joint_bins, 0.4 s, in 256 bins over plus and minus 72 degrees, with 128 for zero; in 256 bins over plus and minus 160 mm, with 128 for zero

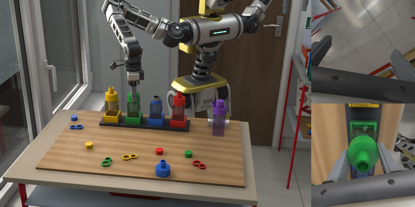R joints 49 133 -71 129 -76 63 110, 172 -484 143, 0 0 -100, -92 39 0, 50. L joints 9 138 25 103 -33 105 -151, 277 294 455, 0 0 -100, 0 100 0, 110. Torso joints 475. Base. Camera 1627 -1170 847, -80 43 -42, 48 88 0

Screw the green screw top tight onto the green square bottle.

121 130 130 129 131 122 214 103 128 128 128 128 128 128 128 255 128 128 128 128
